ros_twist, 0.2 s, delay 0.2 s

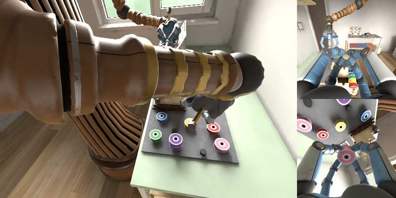R 574 -277 213, -5 59 -80, -22 78 59, 51, tips 0 -34 178, 34 0 178, -1 36 178, -36 0 178. L 441 35 336, -5 -100 0, -71 4 71, 16, tips 0 16 179, 19 -1 179, 0 -19 179, -17 -1 179. Base. Camera 470 -690 602, -17 73 -66, 99 13 -11

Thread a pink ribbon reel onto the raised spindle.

right_twist: {linear: {x: -0.141, y: 0.092, z: 0.126}, angular: {x: 0.89, y: 0.13, z: -0.21}}
right_gripper: {position: 0.036}
right_thumb: {thumb_x: 0.000, thumb_y: 0.000, thumb_z: 0.000}
right_index: {index_x: 0.000, index_y: 0.000, index_z: 0.000}
right_middle: {middle_x: 0.000, middle_y: 0.000, middle_z: 0.000}
right_ring: {ring_x: 0.000, ring_y: 0.000, ring_z: 0.000}
left_twist: {linear: {x: 0.001, y: -0.002, z: 0.000}, angular: {x: 0.00, y: 0.00, z: 0.00}}
left_gripper: {position: 0.001}
left_thumb: {thumb_x: 0.000, thumb_y: 0.000, thumb_z: 0.000}
left_index: {index_x: 0.000, index_y: 0.000, index_z: 0.000}
left_middle: {middle_x: 0.000, middle_y: 0.000, middle_z: 0.000}
left_ring: {ring_x: 0.000, ring_y: 0.000, ring_z: 0.000}
cmd_vel: {linear: {x: 0.000, y: 0.000}, angular: {z: 0.00}}
